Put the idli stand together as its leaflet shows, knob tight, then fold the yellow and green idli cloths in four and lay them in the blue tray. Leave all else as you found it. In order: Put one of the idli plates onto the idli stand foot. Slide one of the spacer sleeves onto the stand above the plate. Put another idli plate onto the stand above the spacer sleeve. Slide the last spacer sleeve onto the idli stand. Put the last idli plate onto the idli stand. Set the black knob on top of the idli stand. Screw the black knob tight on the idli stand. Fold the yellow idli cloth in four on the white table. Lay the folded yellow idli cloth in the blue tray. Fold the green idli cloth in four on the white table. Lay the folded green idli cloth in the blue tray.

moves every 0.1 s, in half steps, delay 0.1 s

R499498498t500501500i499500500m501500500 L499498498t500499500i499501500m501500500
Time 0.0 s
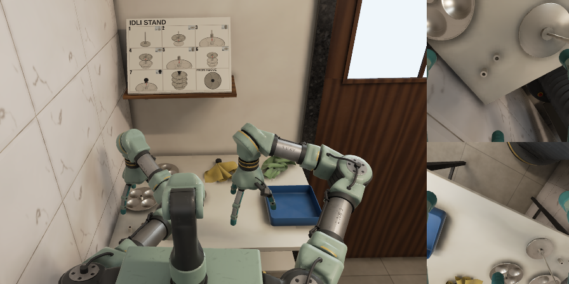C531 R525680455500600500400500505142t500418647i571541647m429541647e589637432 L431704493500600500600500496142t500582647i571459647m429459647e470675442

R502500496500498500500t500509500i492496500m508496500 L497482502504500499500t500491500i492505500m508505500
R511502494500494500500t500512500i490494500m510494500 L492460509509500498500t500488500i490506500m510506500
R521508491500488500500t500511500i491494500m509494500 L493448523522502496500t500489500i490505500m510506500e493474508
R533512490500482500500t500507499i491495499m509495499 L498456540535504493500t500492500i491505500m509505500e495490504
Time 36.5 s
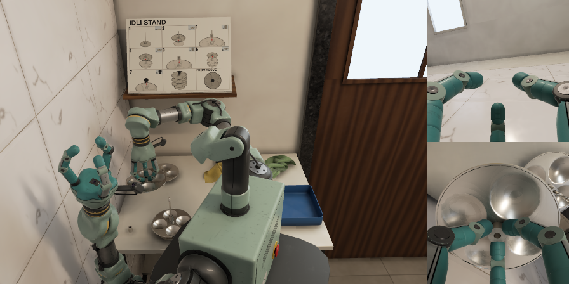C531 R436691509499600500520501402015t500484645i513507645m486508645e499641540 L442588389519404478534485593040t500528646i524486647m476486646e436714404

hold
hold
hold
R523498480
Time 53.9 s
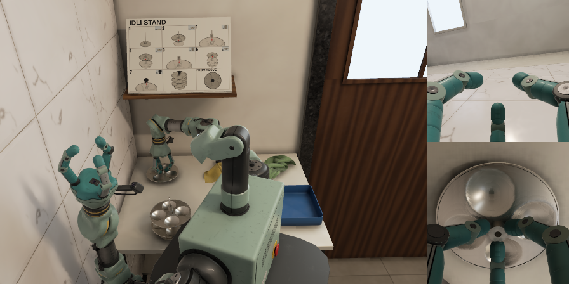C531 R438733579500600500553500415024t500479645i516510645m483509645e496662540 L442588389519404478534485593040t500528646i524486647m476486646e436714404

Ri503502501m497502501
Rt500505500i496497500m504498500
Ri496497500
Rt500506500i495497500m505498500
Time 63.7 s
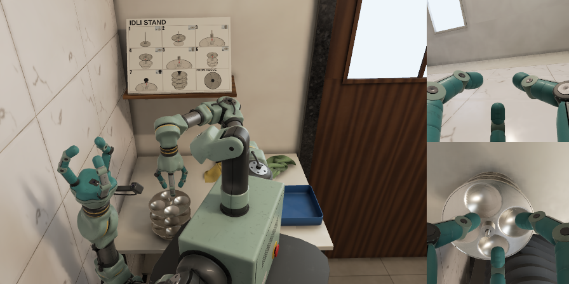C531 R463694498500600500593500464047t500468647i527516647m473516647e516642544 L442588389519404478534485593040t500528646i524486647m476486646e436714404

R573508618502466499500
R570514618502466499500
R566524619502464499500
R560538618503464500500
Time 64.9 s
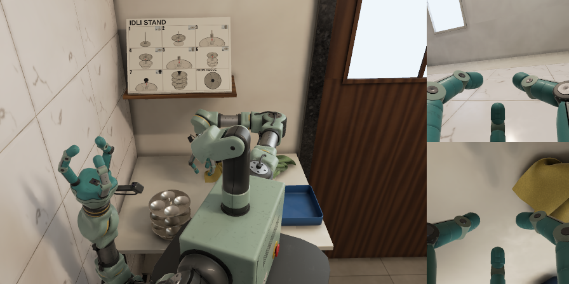C531 R489717556500600499597500523048t500468646i528516647m472516647e558657542 L442588389519404478534485593040t500528646i524486647m476486646e435714403

R498528630501464502500
R504512633503466500500e437486516 Le501498502
R517502631503466500500
R542498614503472500500
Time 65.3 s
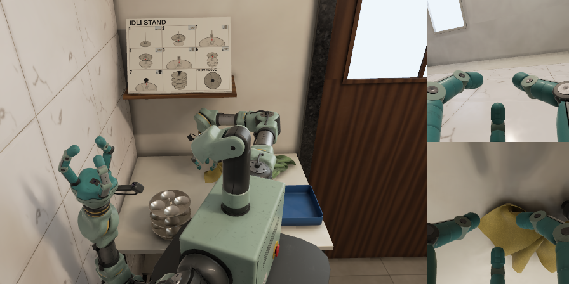C531 R490725578500600499591500542048t500468646i528516647m472516647e551657544 L442588389519404478534485593040t500528646i524486647m476486646e435714403

R564498590503478500500
R573502565503484500500
R564502547503488500500
R541500527
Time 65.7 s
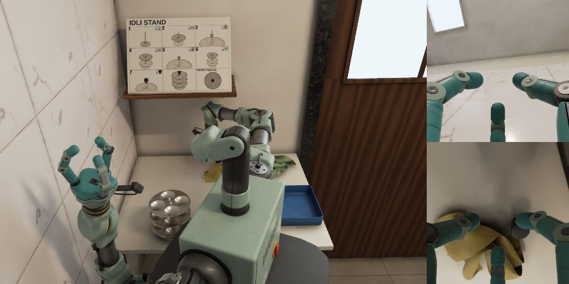C531 R498725595500600500584500554048t500468646i528516647m472516647e548656545 L442588389519404478534485593040t500528646i524486647m476486646e436714404

hold
R506496501
hold
hold
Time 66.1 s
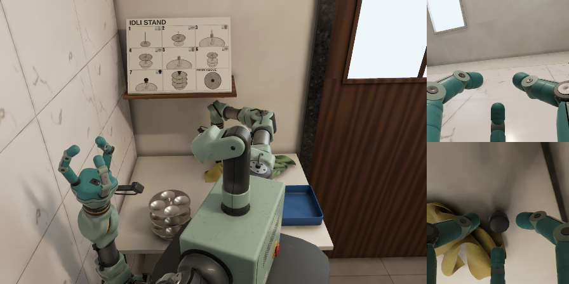C531 R503726599500600500582500557048t500468646i528516647m472516647e548656545 L442588389519404478534485593040t500528646i524486647m476486646e436714404

hold
R505514496t500502500i496498499m503498499
R508532497t500509497i487493495m513493495
R508544497t500502500i496498499m504498499
R506542498t500509497i489493496m511494496
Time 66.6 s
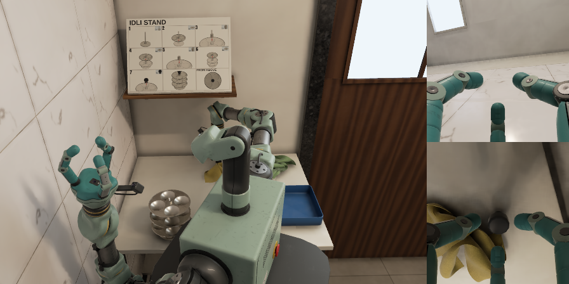C531 R503728599500600500582500557039t500471646i523514646m476513645e548657545 L442588389519404478534485593040t500528646i524486647m476486646e436714404

R503528498t500498501i505502502m495503502
Ri505503502
Rt500496502
Rt500502501i498499501m502499501
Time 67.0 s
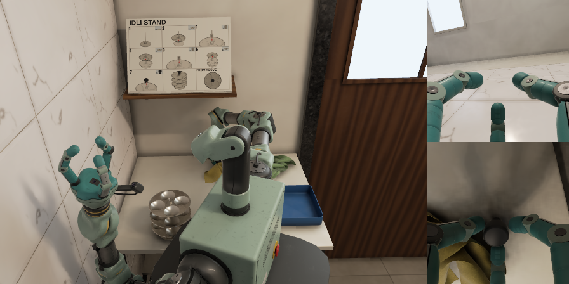C531 R504734599500600500582500557035t500473645i522512645m478513645e547658545 L442588389519404478534485593040t500528646i524486647m476486646e436714404

Rt500511501i491495501m509495501
Rt500506500i496498500m505497500
Rt500507497i491495496m509495496
Rt500514493i481489489m518489490
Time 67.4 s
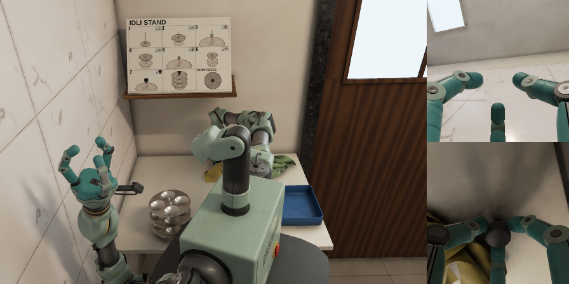C531 R504734599500600500582500557027t500479647i519511647m481511647e547658545 L442588389519404478534485593040t500528646i524486647m476486646e436714404

Rt500522488i473484482m527485482
Rt500523488i472484481m528484482
hold
R500496497
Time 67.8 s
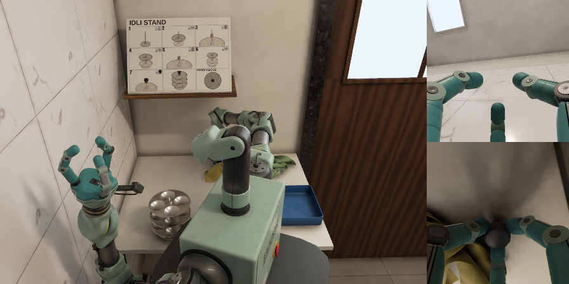C531 R504734599500600500582500557023t500481645i516510645m483510645e547658545 L442588389519404478534485593040t500528646i524486647m476486646e436714404

Rm527484482
Ri473483481
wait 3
R490472493500498500500
R473452488500494500500
R439446473500486500500
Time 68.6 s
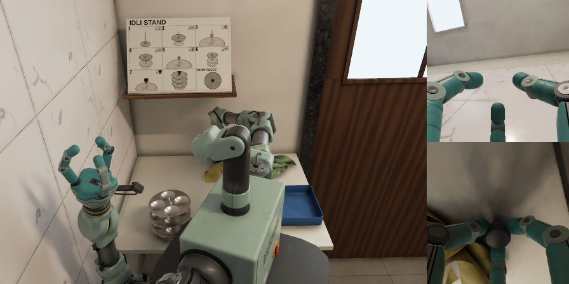C531 R503733599500600500582500557023t500481645i517510645m483510645e547658545 L442588389519404478534485593040t500528646i524486647m476486646e436714404

R412460454500476500500
R395474435500468500500
R394482417500464500500
R407484402500464500500e471486502
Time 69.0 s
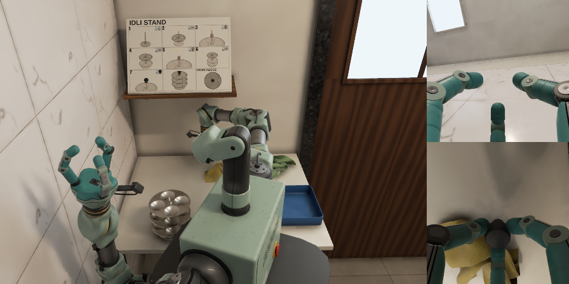C531 R489727591500600500573500568023t500481645i517510645m483510645e543656546 L442588389519404478534485593040t500528646i524486647m476486646e436714404

R425486389500462500500e481486502
R443482380498460501500
R455478378498456501500
R467466387498454501500
